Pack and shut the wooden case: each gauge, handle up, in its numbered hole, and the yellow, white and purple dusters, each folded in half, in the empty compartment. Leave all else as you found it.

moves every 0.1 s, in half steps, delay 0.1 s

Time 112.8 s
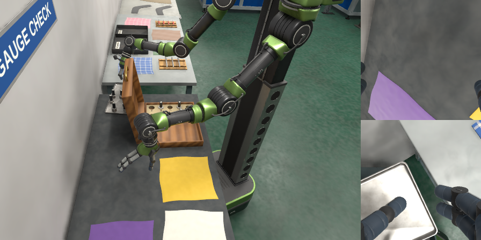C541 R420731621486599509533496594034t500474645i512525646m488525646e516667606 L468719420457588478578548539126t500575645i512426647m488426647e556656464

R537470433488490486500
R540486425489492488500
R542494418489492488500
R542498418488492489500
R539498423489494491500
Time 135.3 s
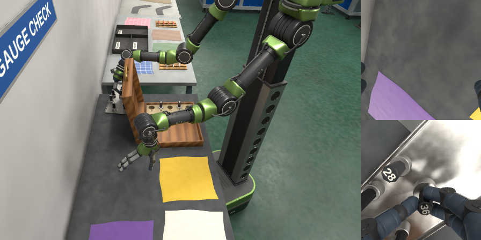C541 R420738583497600496562505578007t500490644i512511646m488516646e519670594 L468719420457588478578548539126t500575645i512426647m488426647e556656464

hold
R503478500
R503456500
R506426500
R511408501
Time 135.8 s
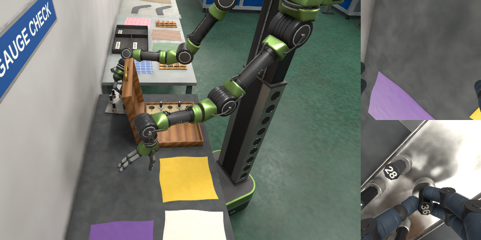C541 R420734583497600496562505578006t500490644i512511646m488516646e520670594 L468719420457588478578548539126t500575645i512426647m488426647e556656464

R534414505500502500500t500510496i500493498m500490497
R557432511500504500500t500511495i500492497m500489496
R587456517500506497500t500513494i500491496m500487495
R604472521500506497500
R613482523503508497500
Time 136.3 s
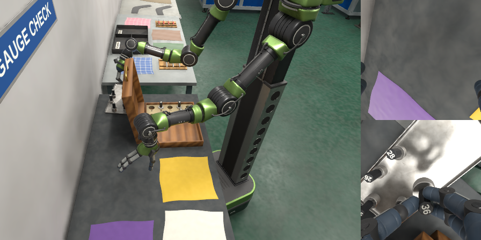C541 R431719585497600496564505577005t500491644i512511645m488516646e532676594 L468719420457588479579548539126t500575645i512426647m488426647e556656464

R616486523503508497500i500491497
R616486520502508499500
R616488517500508497500
R616490508502510496500
R615494498502514496500
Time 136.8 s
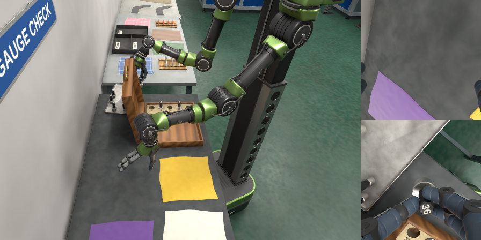C541 R453717590497600497568504573005t500491644i512510646m488516646e550680593 L468719420457588479578548539126t500575645i512426647m488426647e556656464

R612496485502516496500
R604496473503516497500
R586496449505516496500
R567498425505516496500
R547498405502516496500
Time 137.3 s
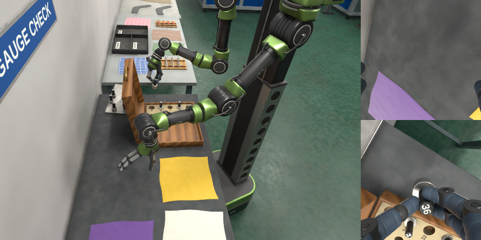C541 R477716584500600500576501565005t500491644i512510646m488516646e576680591 L468719420457588479578548540126t500575645i512426647m488426647e555656464

R532500397502516496500
R509502399500514497500t500512495i500492497m500486494
R483504405502510499500
R456512419500506500500
R442522431
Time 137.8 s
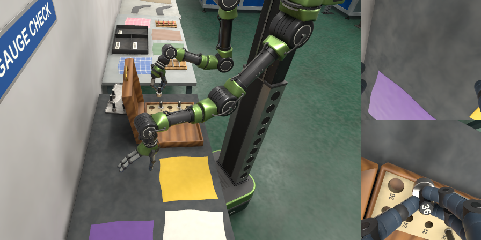C541 R480717563502600502583497556005t500491644i512510646m488516646e573680594 L468719420457588478578548539126t500575645i512426647m488426647e555656464

R448536453
R466548471
R484550488
R496544495
R503528500
